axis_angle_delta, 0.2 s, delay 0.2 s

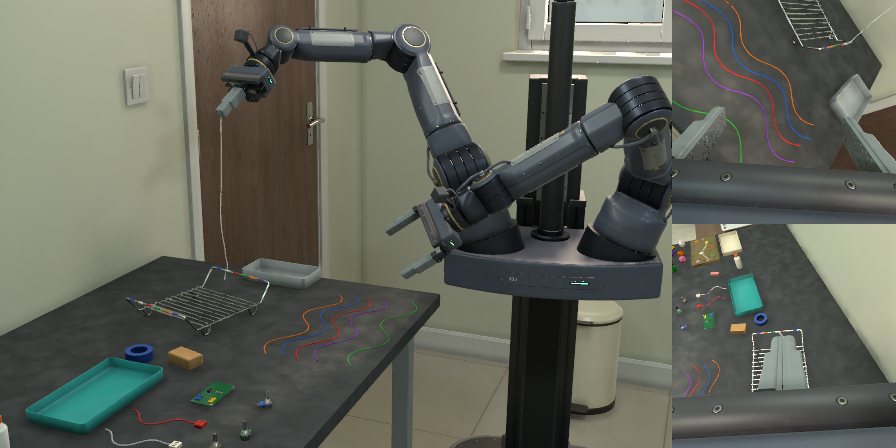R 233 -701 419, 74 -36 -56, -43 -90 0, 0. L 307 -307 152, 4 -81 -58, -77 -40 50, 110. Camera 1938 -66 677, -94 -21 -27, -22 98 -1

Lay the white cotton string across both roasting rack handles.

right position: 1.6 -0.7 -0.9; rotation: -0.47 0.08 -0.88 0.1
left position: 0.0 0.0 0.0
